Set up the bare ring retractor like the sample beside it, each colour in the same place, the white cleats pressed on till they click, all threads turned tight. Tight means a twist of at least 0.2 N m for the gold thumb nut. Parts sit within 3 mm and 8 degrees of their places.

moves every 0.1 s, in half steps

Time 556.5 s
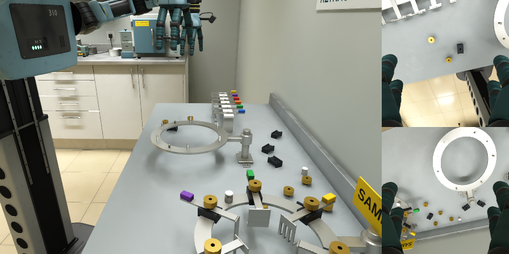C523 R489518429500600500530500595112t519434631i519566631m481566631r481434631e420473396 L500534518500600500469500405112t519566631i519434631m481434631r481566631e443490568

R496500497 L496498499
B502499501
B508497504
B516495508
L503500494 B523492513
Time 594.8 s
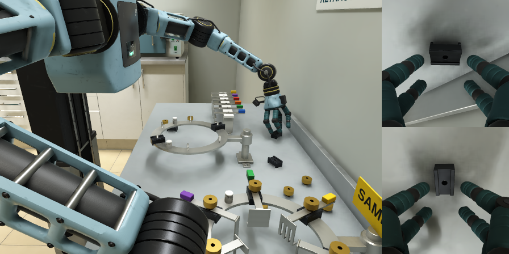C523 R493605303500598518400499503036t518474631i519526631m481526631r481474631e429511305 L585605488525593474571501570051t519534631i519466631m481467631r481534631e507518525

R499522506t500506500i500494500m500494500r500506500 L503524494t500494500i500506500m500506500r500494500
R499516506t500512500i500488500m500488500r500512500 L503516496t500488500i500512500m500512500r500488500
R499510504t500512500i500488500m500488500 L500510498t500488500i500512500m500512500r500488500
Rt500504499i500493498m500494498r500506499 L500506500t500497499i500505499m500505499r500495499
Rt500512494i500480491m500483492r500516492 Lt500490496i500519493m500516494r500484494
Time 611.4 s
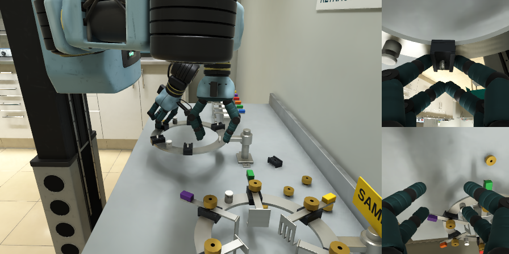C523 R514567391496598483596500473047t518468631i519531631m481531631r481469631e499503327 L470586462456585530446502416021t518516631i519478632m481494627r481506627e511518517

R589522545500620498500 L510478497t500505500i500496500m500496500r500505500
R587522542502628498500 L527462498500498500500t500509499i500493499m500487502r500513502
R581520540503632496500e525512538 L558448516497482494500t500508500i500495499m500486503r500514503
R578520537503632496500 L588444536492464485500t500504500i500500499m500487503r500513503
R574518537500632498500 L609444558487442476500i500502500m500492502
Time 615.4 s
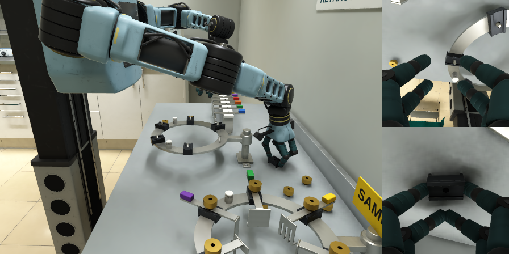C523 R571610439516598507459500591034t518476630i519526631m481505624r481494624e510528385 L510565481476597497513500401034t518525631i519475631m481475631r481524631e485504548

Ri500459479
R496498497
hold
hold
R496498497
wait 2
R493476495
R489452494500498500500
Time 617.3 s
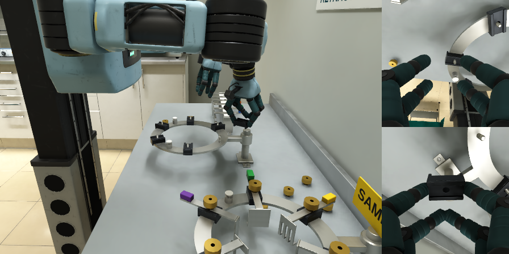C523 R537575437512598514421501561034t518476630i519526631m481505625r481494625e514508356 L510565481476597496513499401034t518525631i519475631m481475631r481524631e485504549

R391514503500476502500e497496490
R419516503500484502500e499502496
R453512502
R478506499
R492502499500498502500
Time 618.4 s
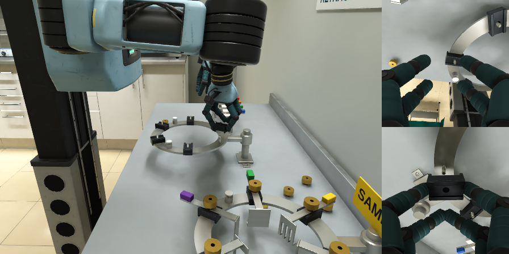C523 R523578437509599515415500553034t518476630i519526631m481505625r481494625e513508354 L510565481476597496513500401034t518525631i519475631m481475631r481524631e485503548

R497510492
R497510492497502504500
R497510492
R497512494498500502500
R499512496
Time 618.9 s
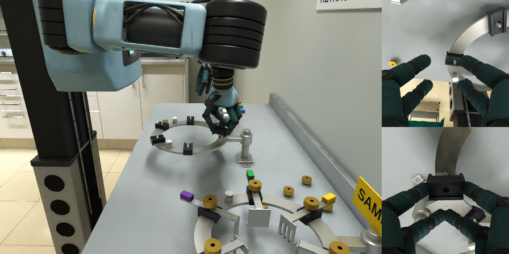C523 R523581436507599513416499554034t518476630i519526631m481505625r481494625e513510354 L510565481476597497513500401034t518525631i519475631m481475631r481524631e485503548

R498512498
R496512499
R496512499
R496512497
R498512498t501527490i499458478m500483489r500518489
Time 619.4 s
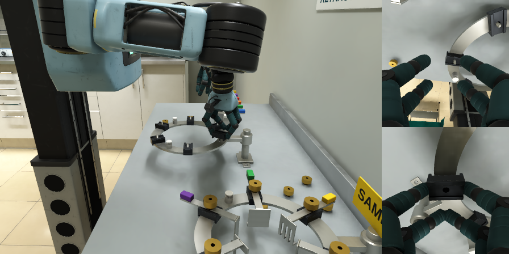C523 R523584436507599513416499554034t518476630i519526631m481505625r481494625e513511355 L510565481476597497513500401034t518525631i519475631m481475631r481524631e485503548

R498512498
R498512498
R498512498
R498512500
R496512499
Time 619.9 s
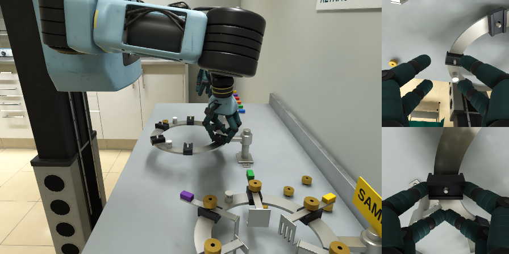C523 R523587436507599513416499554034t519476630i519526631m481505625r481494625e513513355 L510565481476597497513500401034t518525631i519475631m481475631r481524631e485503548

R496510499
R498510498
R498506498
hold
hold
hold
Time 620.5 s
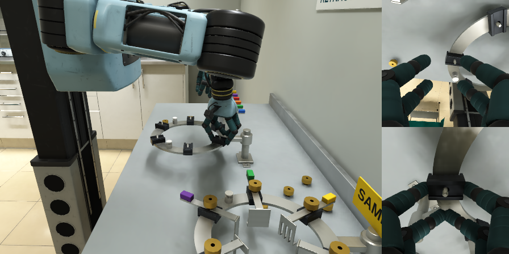C523 R523589436507599513416499554034t519476630i519526631m481505625r481494625e513514355 L510565481476597496513500401034t518525631i519475631m481475631r481524631e485503548

R498500498t500514496i500477492m500491495r500509495 L509504505500480500500t500496500i500505500m500505500r500496500
R498498498t500499500i500499500m500499500r500499500 L522508515500458500500
R498496498t500498500i500502500m500502500r500498500 L537514525500426500500t500496500m500504500
R498492498t500496500i500504500m500504500r500496500 L546518533500400500500t500494498i500510497m500510497r500490497
R497478495t500491500i500508500m500517503r500485503 L548518535502384500500t501500500i500501500m500501500r500499500
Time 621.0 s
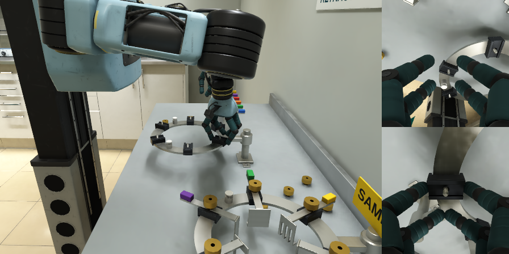C523 R523588436507599513416499554040t519473630i519529631m481507625r481491626e513513355 L516568485479597488549500413023t518520630i519480631m481481631r481520630e480505551

R494460485t500491500i500508499m500521504r500481504 L546518535502376500500t500491497i500514495m500514495r500487495
R492448454t500496500i500504500m500520504r500482504 L544518532502374498500t500501501i500497501m500496501r500503501
R491446420t500501501i500499500m500513503r500487503 L540518530500374498500
R491446394m500508502e461460400 L539518526500374498500r500507503
R491450380500500500500r500495501 L539518526500374500500t500502501
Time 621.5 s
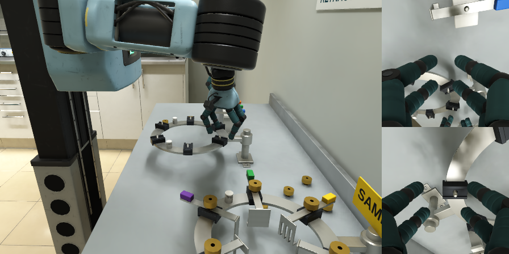C523 R522578425507599513416499554050t519467631i519534631m481529630r481470631e509507343 L527572492497597476599500489021t518519631i519482630m481481630r481518630e471506555

R491452376m500503501 L539518526500372500500
R491454376 L541518526500372500500
R491456378 L541520526500372498500e506498501
R492460382498500500500 L543522526500372498500e517496496
R491468402 L546524529500374498500
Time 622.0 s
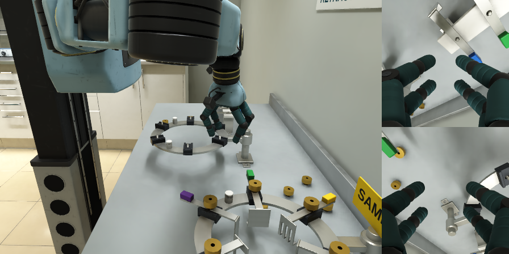C523 R521568398508599513416499554049t519468631i519533631m481532631r481468631e492502319 L537577498518597484566500576023t518520631i519480631m481480631r481520631e469507555

R494476426 L546530529500382500500
R496486457 L543534524500404500500
L534532517500432500500
L519522511500462498500
L507510505
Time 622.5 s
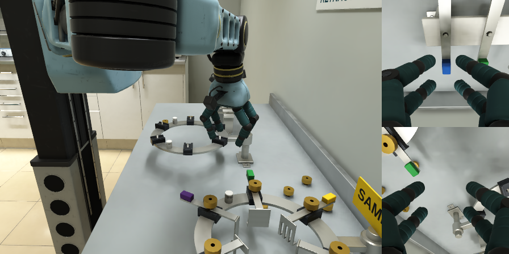C523 R520565389508599513416500554049t519468631i519533631m481532631r481468631e483502313 L546583503524597498505500600023t518520631i519480631m481480631r481520631e477508553

R496498497
hold
hold
R498500500
hold
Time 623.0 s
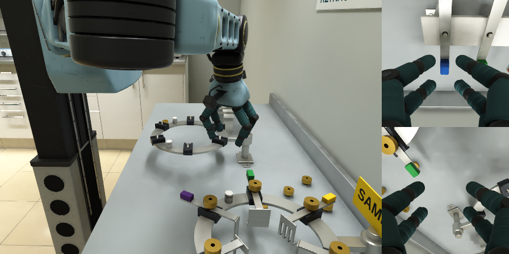C523 R520565388508599513416500554049t519468631i519533631m481532631r481468631e483502313 L546584504525597499503500600023t518520631i519480631m481480631r481520631e477509552

L498504498
L500514498500500502500
L505524497
L506530497
L508530499500502500500
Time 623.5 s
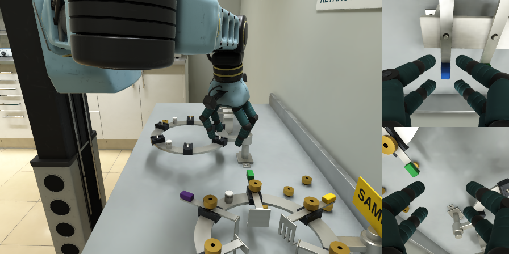C523 R520565389508599513416500554049t519468631i519533631m481532631r481468631e483502313 L547587503524597499503500600023t518520631i519480631m481480631r481520631e479509552

L504528499
L504520499t500495500i500504500m500504500r500495500
L500514500
L500508500t500495500m500504500r500495500
Lt500495500i500504500m500504500r500495500
